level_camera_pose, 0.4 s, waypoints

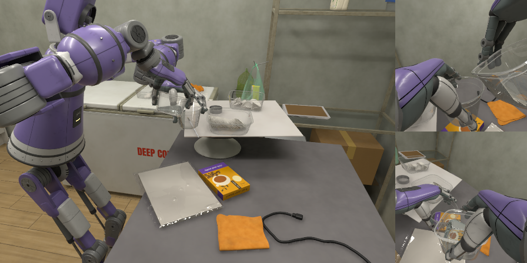R -74 281 770, -6 97 23, 99 2 16, 82, tips 15 -3 125, 21 99 126, 4 89 126, -13 90 122. L -24 348 834, 33 80 -51, -93 38 -1, 85, tips 15 5 125, 21 -101 126, 4 -88 126, -12 -89 121. Camera 627, 0 44 90, 100 -1 0
R482570442494597523599502516082t500500500i500500500m500500500r500500500 L494587458533580449407538499085t500500500i500500500m500500500r500500500

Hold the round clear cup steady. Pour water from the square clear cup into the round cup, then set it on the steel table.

R482570443492598519599505515068t500510502i499497501m500494500 L494587458533580449407538499070t500492502i500509502m501508499
